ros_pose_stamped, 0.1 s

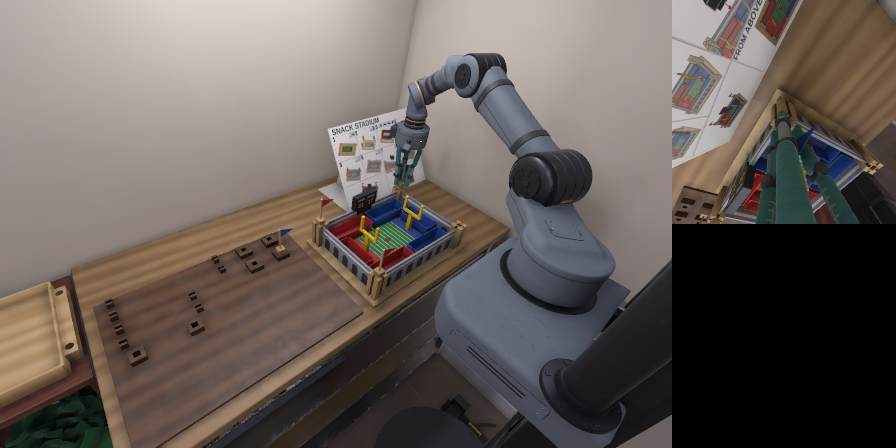R 612 -273 122, 0 1 -100, -26 -97 -1, 25. Base. Camera -5 547 719, 59 -51 -63, -61 -79 6
pose: {position: {x: 0.6125, y: -0.2731, z: 0.1223}, orientation: {x: -0.992, y: 0.129, z: 0.001, w: 0.004}}
gripper: {position: 0.0254}
base: {forward: 0.0000, left: 0.0000, turn_left: 0.000}

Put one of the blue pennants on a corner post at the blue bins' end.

pose: {position: {x: 0.6124, y: -0.2730, z: 0.1167}, orientation: {x: -0.992, y: 0.130, z: 0.001, w: 0.004}}
gripper: {position: 0.0172}
